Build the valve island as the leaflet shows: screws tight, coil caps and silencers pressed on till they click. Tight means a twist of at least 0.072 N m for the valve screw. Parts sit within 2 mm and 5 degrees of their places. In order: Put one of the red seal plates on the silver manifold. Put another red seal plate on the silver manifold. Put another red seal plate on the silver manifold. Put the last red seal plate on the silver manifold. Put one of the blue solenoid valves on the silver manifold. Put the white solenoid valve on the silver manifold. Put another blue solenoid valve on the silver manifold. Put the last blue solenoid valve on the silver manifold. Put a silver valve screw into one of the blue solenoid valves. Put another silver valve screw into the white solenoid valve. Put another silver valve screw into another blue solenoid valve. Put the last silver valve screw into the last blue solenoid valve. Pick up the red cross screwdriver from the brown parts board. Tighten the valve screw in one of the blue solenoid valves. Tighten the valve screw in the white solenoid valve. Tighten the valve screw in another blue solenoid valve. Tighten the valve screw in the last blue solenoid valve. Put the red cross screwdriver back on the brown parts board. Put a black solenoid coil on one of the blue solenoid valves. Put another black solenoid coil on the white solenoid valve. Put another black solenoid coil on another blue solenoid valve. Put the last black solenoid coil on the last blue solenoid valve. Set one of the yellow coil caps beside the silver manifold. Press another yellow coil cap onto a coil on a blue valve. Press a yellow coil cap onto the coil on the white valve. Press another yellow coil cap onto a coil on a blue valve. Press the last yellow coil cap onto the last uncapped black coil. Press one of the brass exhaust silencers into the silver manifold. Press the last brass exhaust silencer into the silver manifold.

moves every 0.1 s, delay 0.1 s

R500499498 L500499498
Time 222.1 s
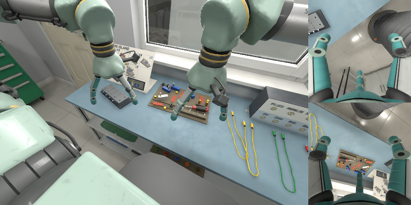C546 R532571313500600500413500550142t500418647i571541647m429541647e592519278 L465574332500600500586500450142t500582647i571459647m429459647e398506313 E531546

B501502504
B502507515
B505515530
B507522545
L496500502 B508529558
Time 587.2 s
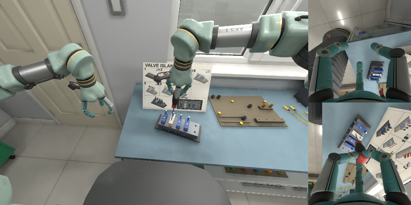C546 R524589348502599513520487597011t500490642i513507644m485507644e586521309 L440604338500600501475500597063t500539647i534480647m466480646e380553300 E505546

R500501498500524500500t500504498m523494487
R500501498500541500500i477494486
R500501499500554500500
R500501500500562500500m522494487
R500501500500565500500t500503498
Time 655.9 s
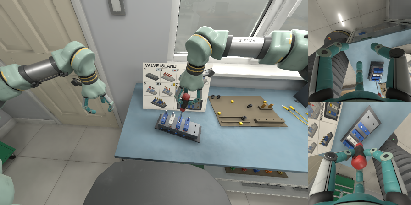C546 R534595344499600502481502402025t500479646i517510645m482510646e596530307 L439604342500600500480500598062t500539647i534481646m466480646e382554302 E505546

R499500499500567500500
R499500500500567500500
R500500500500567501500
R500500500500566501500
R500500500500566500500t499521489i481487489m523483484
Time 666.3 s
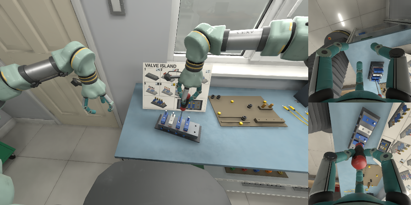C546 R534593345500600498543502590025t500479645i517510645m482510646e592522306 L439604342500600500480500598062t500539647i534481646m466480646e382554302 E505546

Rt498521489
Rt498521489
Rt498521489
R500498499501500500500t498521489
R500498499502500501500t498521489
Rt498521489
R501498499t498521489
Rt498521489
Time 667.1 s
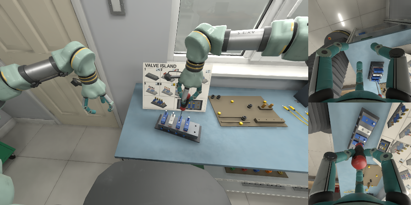C546 R534593345499600500543501590025t500479645i517510645m482510646e592522306 L439604342500600500480500598062t500539647i534481646m466480646e382554302 E505546

Rt498521489
Rt498521489
Rt498521489
Rt498521489
Rt498521489
Rt498521489
Rt498521489
R501499498500500499500t498521489
Rt498521489
R500502498t498521489i487489492
R500504499500501499500t498521489
R501504499500511499500t498521489
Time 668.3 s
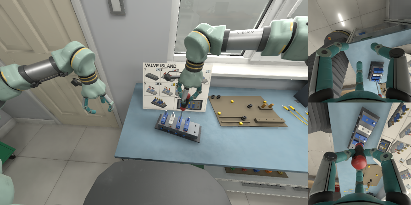C546 R534594345500600500543501590025t500479645i517510645m482510646e592522306 L439604342500600500480500598062t500539647i534481646m466480646e382554302 E505546

R502501499500524500500t498521489
R503500498500543500500t498521489
R503500498500557501500t498521489i486490492
R503500498500567500500t498521489
R502500498500570500500t498521489
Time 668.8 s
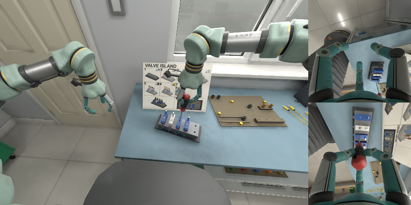C546 R534595345500600499579500562025t500479645i517510645m482510646e592524307 L439604342500600500480500598062t500539647i534481646m466480646e382554302 E505546

R502500497500571500500t498521489
R502500497500570500500t498521489m522480483
R502500497500570500500t498521489
R501500497500570500500t498521489
R501500496500571500500t498521489m521480484
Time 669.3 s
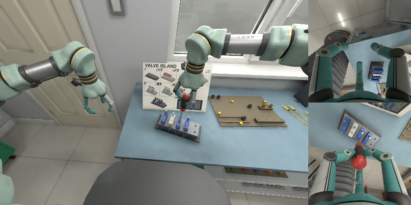C546 R535595345500600500591500458025t500479645i517510645m482510646e594527307 L439604342500600500480500598062t500539647i534481646m466480646e382554302 E505546

R500500497500571500500t498521489
R500500497500571500500t498521489
R499500497500571500500t498521489
R499500497500570500500t498521489
R499500498500570500500t498521489
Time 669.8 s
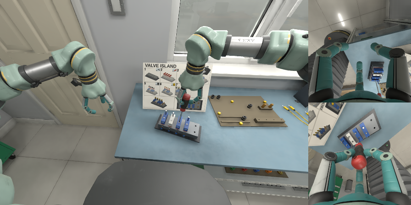C546 R534595344500600500502500400025t500479645i517510645m482510646e595530308 L439604342500600500480500598062t500539647i534481646m466480646e382554302 E505546

R499500498500570500500t498521489
R499500499500571500500t498520489
R499500499500571501500t498520489
R499500500500571501500t498521489
R499500500500570500500t498521490
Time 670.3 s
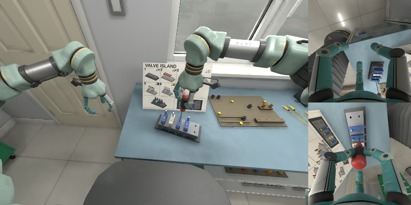C546 R533595344500600500411500454025t500479645i517509645m482510645e595535309 L439604342500600500480500598062t500539647i534481646m466480646e382554302 E505546

R499500500500569500500t498521489
R500500500500562500500t498521489
R500499500500551500500t498521490m522480484
R501496500500532500500t498521489
R501494499500512500500t498521490
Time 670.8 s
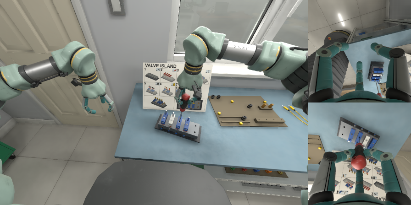C546 R533595344501600500414500551025t500479645i517509645m482510646e595540310 L439604342500600500480500598062t500539647i534481646m466480646e382554302 E505546

R501493499500488501500t498521489i487490492m522479483
R501495498500468500500t498521490m522479484
R501497497500449500500t498521490
R501498497500437500500t498521490
R502499497500431500500t498521489m522480483
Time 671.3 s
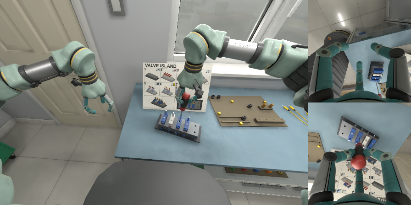C546 R533594344501600500405501531025t500478646i517509645m482509646e594538310 L439604342500600500480500598062t500539647i534481646m466480646e382554302 E505546

R503499497500430500500t498521489i487491493
R503499498500430500500t498521489
R502498498500430500500t498521489
R502498499500430500500t498521489
R502498499501430500500t498521490
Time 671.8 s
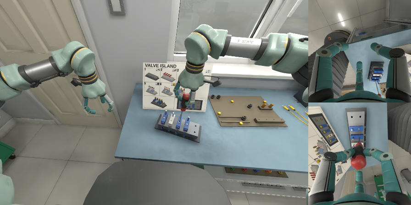C546 R534594343500600500428500430025t500478646i517509645m482509646e595532308 L439604342500600500480500598062t500539647i534481646m466480646e382554302 E505546

R502498499501429500500t498521490m522480484
R503499499500429500500t498521489
R502498500500429500500t498521489
R502499501500430500500t498521489
R501498501500430500500t498521489
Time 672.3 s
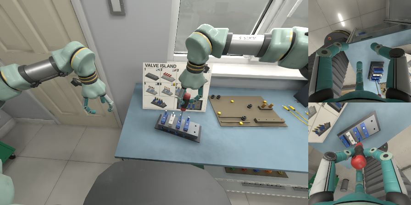C546 R534594344500600500531500405025t500478646i517509645m482509646e595528307 L439604342500600500480500598062t500539647i534481646m466480646e382554302 E505546

R501498500500430500500t498521489
R500498500501430500500t498521489
R500499500501430500500t498521489
R500499501500429500500t498521489
R500499500500429500500t498521489
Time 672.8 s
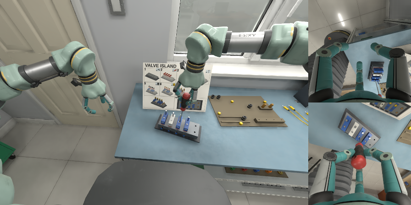C546 R534594344500600500599500485025t500478646i517509645m482509646e594525306 L439604342500600500480500598062t500539647i534481646m466480646e382554302 E505546

R499499500500429500500t498521489
R499498499500432500500t498521489
R499498499500443500500t498521489
R499498499500458500500t498521489
R500499499500476500500t498521489
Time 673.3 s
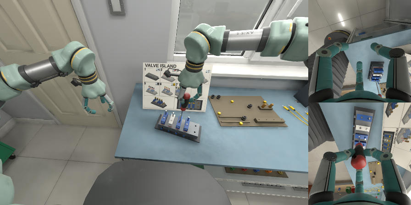C546 R534594345500600499561500579025t500478646i517509645m482509646e592522306 L439604342500600500480500598062t500539647i534481646m466480646e382554302 E505546

Rt498521489
Rt498521489
R501498498t498521489
Rt498521489m522479484
Rt498521489
Rt498521489
Rt498521489
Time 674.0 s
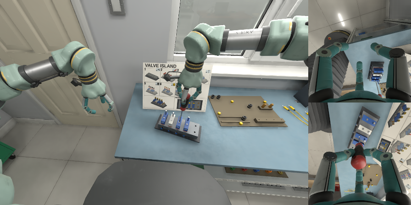C546 R534593345500600499543500590025t500478646i517509645m481509646e591522306 L439604342500600500480500598062t500539647i534481646m466480646e382554302 E505546

R502499499500500501500t498521489
R502499499500500502500t498521489
R502502499t498521489
R501504499500501501500t498521489i488491493
R501504499500511501500t498521489
R501501499500524501500t498521489
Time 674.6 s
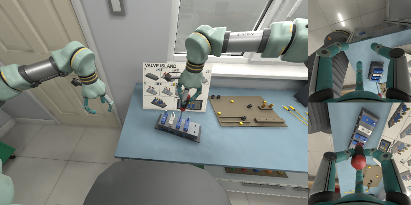C546 R534595345499600499544501590025t500478646i517509645m481509646e592523306 L439604342500600500480500598062t500539647i534481646m466480646e382554302 E505546

R502499498500542501500t498521489m521480484
R502499497500557500500t498521489
R503499497500567500500t498521489
R502499497500570500500t498521489
R502499497500571501500t498521489
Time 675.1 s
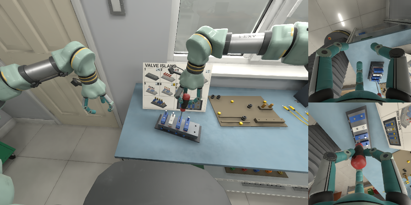C546 R534595345498600500594502533025t500478645i517509645m481509646e594525306 L439604342500600500480500598062t500539647i534481646m466480646e382554302 E505546

R501499497500571501500t498521489
R501499497500571500500t498521489
R500499496500570500500t498521489
R499499497500570500500t498521489
R499499497500571500500t498521489
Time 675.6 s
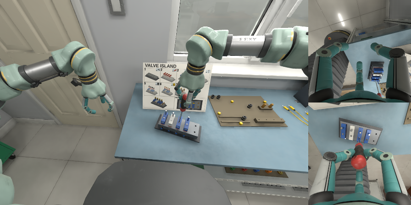C546 R534595344499600502572502430025t500478645i517509645m481509646e595527307 L439604342500600500480500598062t500539647i534481646m466480646e382554302 E505546

R499499498500571500500t498521489
R499499497500571500500t498521489
R499499498500570500500t498521489
R499499498500570500500t498521489
R499499499500570500500t498521489
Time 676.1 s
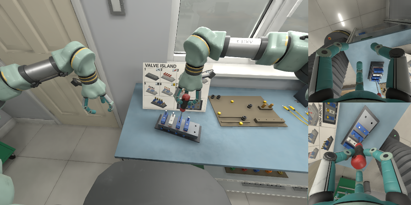C546 R534595343502600501469502405025t500478645i517509645m481509646e595531308 L439604342500600500480500598062t500539647i534481646m466480646e382554302 E505546

R499499500500571500500t498521489
R499499500500571500500t498521489
R499499500500570500500t498521489
R500499500500570500500t498521489
R500499501500569500500t498521489
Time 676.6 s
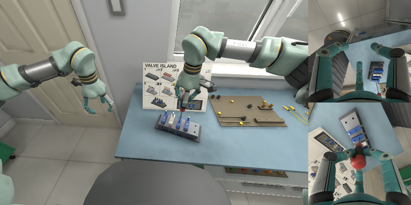C546 R533595344502600499401502485025t500478645i517509645m481509646e594536310 L439604342500600500480500598062t500539647i534481646m466480646e382554302 E505546

R501499501500562500500t498521489
R501499500500551500500t498521489
R501496499500532500500t498521489
R501494499500512500500t498521489
R501493499500488500500t498521489m521479484
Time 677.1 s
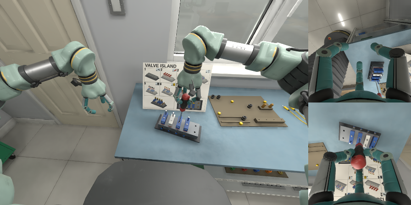C546 R533595344501600498420502560025t500478645i517509645m481509646e594540311 L439604342500600500480500598062t500539647i534481646m466480646e382554302 E505546

R501495498500467500500t498521489
R500498497500449500500t498521489
R501498496500438500500t498521489
R501499496500432500500t498522489
R502498497500430500500t498522489
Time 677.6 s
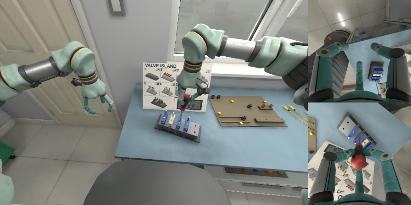C546 R533594344502600499400502500025t500478645i517509645m481509646e593536310 L439604342500600500480500598062t500539647i534481646m466480646e382554302 E505546

R502499497500430500500t498521489
R503498498500430500500t498521489
R503499498500430500500t498521489
R503498498500429500500t498522489
R503498498500429500500t498522489
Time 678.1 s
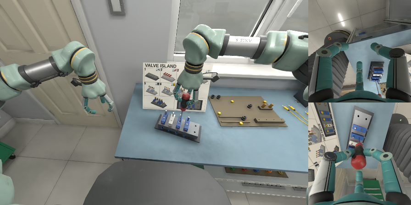C546 R534594344502600500445502416025t500478645i517509645m481509646e594531308 L439604342500600500480500598062t500539647i534481646m466480646e382554302 E505546

R503498499500430500500t498521489
R502498500500430500500t498521489
R502499500500430500500t498522489
R502499500500429500500t498522489i488490493
R502499501500429500500t498522489
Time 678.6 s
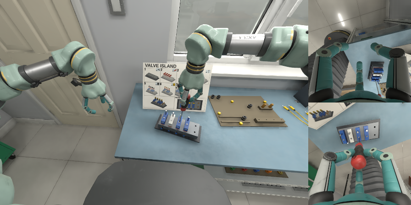C546 R534594344500600502560501420025t500478646i517509645m481509646e595527307 L439604342500600500480500598062t500539647i534481646m466480646e382554302 E505546

R501498501500430500500t498521489
R501498501500430500500t498522489
R500498500500430501500t498522489
R500499500500429500500t498522489
R499499500500429500500t498522489
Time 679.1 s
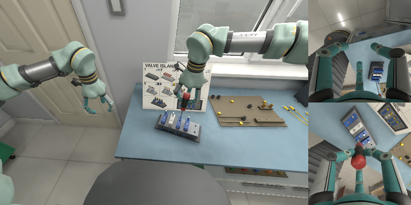C546 R534594345498600500598502518025t500478646i517509645m481509646e594524306 L439604342500600500480500598062t500539647i534481646m466480646e382554302 E505546

R499498500500431500500t498522489
R499498500500443500500t498522489
R500499499500458500500t498522489
R500499499500476500500t498522489
Rt498522489
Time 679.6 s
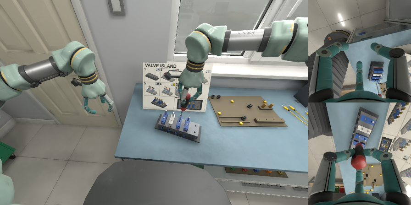C546 R534594345499600499547502588025t500478646i517509645m481509646e592523306 L439604342500600500480500598062t500539647i534481646m466480646e382554302 E505546

Rt498522489
Rt498522489
Rt498522489
Rt498522489
Rt498522489
Rt498522489
Rt498522489
R500499499t498522489
R500501499t498522489
R500504499500502500500t498522489
R501504499500511500500t498522489
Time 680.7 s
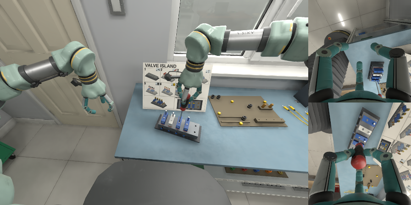C546 R534594345499600499543502590025t500478646i517509645m481509646e592523306 L439604342500600500480500598062t500539647i534481646m466480646e382554302 E505546

R502502499500524500500t498522489
R503499499501542500500t498522489m520480485
R503499498500557500500t498522489
R503499497500567500500t498522489m521479484
R503500497500570501500t498522489
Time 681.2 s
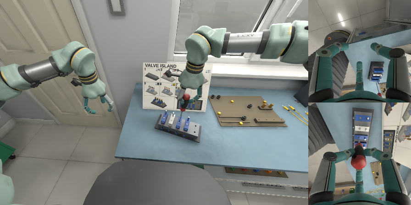C546 R534595345499600500579501562025t500478646i517509645m481509646e593524307 L439604342500600500480500598062t500539647i534481646m466480646e382554302 E505546

R503499497501571500500t498522489
R502499496500571500500t498522489m520480485
R501499496500570500500t498522489
R500500496500570500500t498522489
R500500496500570500500t498522489m521479484
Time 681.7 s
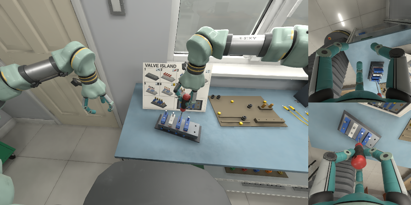C546 R535595344499600501590501457025t500478646i517509645m481509646e595527307 L439604342500600500480500598062t500539647i534481646m466480646e382554302 E505546

R500499496500571500500t498522489i488491494
R499499497500571500500t498522489m520480485
R499500497500571500500t499522489
R498500498500570500500t498522489i488491493
R498499498500570500500t498522489m521479484
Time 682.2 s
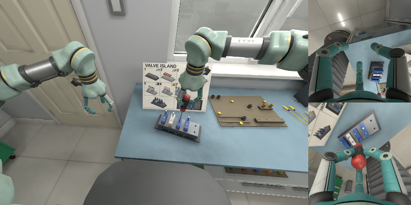C546 R534595343501600501502501400025t500478646i517509646m481509646e595530307 L439604342500600500480500598062t500539647i534481646m466480646e382554302 E505546

R498499499500571500500t498522489
R498500499500571500500t498522489m520480485
R499500500500571500500t498522489
R499500500500570500500t498522489
R500499501500570500500t498522489
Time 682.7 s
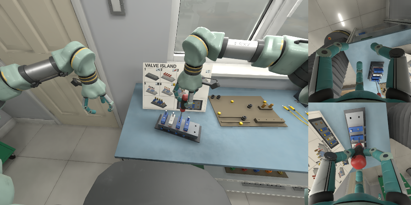C546 R533595343502600500411502454025t500478646i517509645m481509646e594535309 L439604342500600500480500598062t500539647i534481646m466480646e382554302 E505546

R500499501500569501500t498522489
R500499501500562501500t498522489
R501499500500552500500t498522489
R501496500500532500500t498522489
R501494499500512500500t498522489
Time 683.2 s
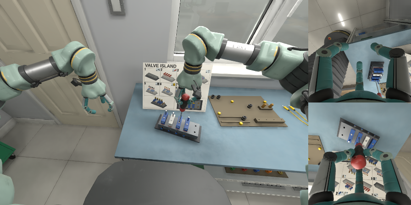C546 R533595344501600499414501551025t500478646i517509645m481509646e594540310 L439604342500600500480500598062t500539647i534481646m466480646e382554302 E505546

R500493498500487500500t498522489m521479484
R501495497500467500500t498522489
R501498497500449500500t498522489
R502498497500438500500t498522489m521480485
R502498497500432500500t498522489
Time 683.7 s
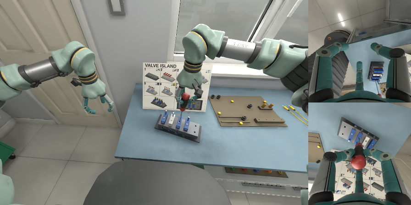C546 R533594344501600499405502531025t500478646i517509645m481509646e594538310 L439604342500600500480500598062t500539647i534481646m466480646e382554302 E505546

R502498496501430500500t498522489
R503499497500430500500t498522489m521479484
R503499497500430500500t498522489
R503499498500430500500t498522489
R503498498500429500500t498522489
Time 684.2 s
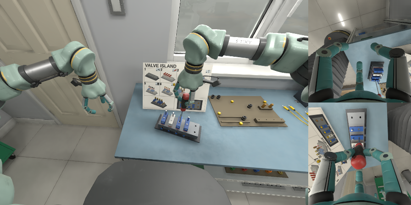C546 R534594343502600500428501430025t500478646i517509645m481509646e594532309 L439604342500600500480500598062t500539647i534481646m466480646e382554302 E505546

R503498500501429500500t498522489
R503498500500429500500t498522489
R503498500500430500500t498522489
R503499501500430500500t498522489
R502499501501430500500t498522489
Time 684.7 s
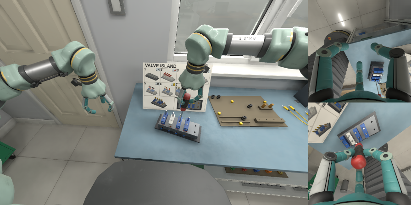C546 R535594344500600501531501405025t500478646i517509645m481509646e595528307 L439604342500600500480500598062t500539647i534481646m466480646e382554302 E505546

R501498502501429500500t498522489
R500498501500429500500t498522489
R500499501500430500500t498522489
R499499501500430500500t498522488
R499498501500430500500t498522488
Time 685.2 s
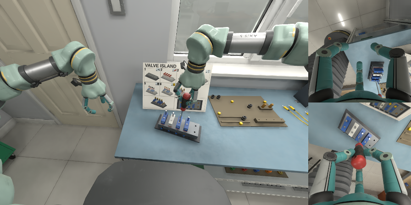C546 R535594345499600501599501485025t500478646i517509645m481509646e594525306 L439604342500600500480500598062t500539647i534481646m466480646e382554302 E505546

R499498500500429500500t498522489
R499498500500431500500t498522489
R499499499500443500500t498522489
R499499499500458500500t498522489
R500499499500476500500t498522489
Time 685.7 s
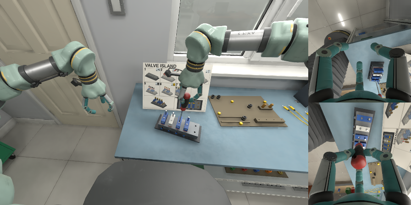C546 R534594345499600499567502574025t500478646i517509645m481509646e592523306 L439604342500600500480500598062t500539647i534481646m466480646e382554302 E505546

Rt498522489
R501498498t498522489
Rt498522489
Rt498522489
Rt498522489
Rt498522489
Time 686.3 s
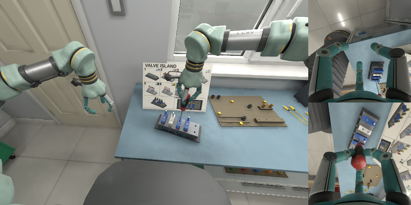C546 R534594345499600499543502590025t500478646i517509645m481509646e592523306 L439604342500600500480500598062t500539647i534481646m466480646e382554302 E505546

Rt498522489
R501499499501500501500t498522489
Rt498522489
R501502499t498522489
R501504499500502500500t498522489m521480485
R501504499500511500500t498522489
R501501498500524500500t498522489m521480484
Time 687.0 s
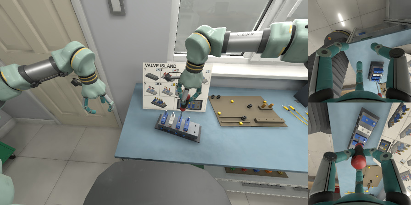C546 R534595345498600499545502590025t500478646i517509645m481509646e592523306 L439604342500600500480500598062t500539647i534481646m466480646e382554302 E505546

R502499498500542500500t498522489
R503500497500557500500t498522489
R503500497500567501500t498522489
R503500497500570501500t498522489
R503499497500571500500t498522489
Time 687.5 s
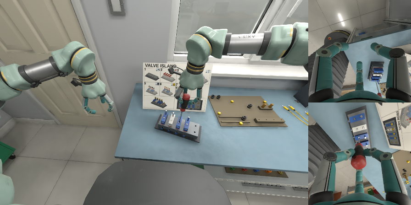C546 R534595345498600501594502533025t500478645i517509645m481509646e594525306 L439604342500600500480500598062t500539647i534481646m466480646e382554302 E505546

R502499497500571500500t498522489m521480485
R501500496500571500500t498522489
R500500496500570500500t498522489
R500499496500570500500t498522489
R499499497500570500500t498522489
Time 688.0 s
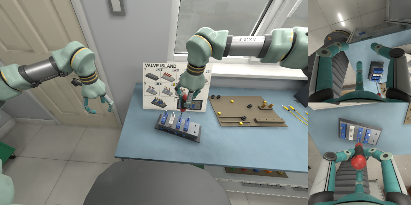C546 R535595344500600502572501430025t500478645i517509645m481509646e595528307 L439604342500600500480500598062t500539647i534481646m466480646e382554302 E505546

R499500497500571500500t498522489
R499500497500571500500t498522489
R499499498500571500500t498522489
R498499498500570500500t498522489
R498500499500570500500t498522489
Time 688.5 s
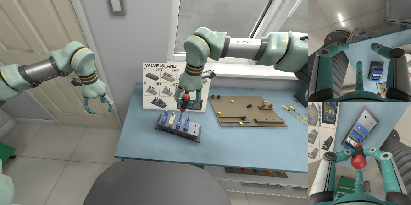C546 R534595343501600501469501405025t500478646i517509645m481509646e595531308 L439604342500600500480500598062t500539647i534481646m466480646e382554302 E505546

R498500499500571500500t498522489
R499500500500571500500t498522489
R499499500500571500500t498522489m520480485
R500499501500570500500t498522489
R500500501500569501500t498522489m521480485
